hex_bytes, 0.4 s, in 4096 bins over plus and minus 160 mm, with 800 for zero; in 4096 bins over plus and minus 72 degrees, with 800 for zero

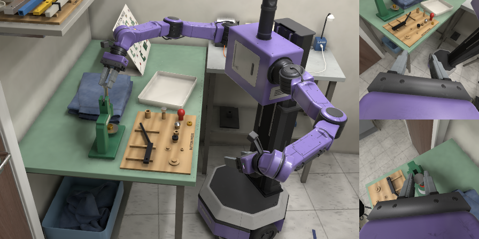R -272 762 1309, -32 69 -65, -90 -1 43, 27. L 211 822 944, -43 52 74, 88 5 48, 57. Base. Camera 1027, 2 58 82, 100 -3 0

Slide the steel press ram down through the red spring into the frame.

7F28107F28228027E0FD0800800800800800800639800800800
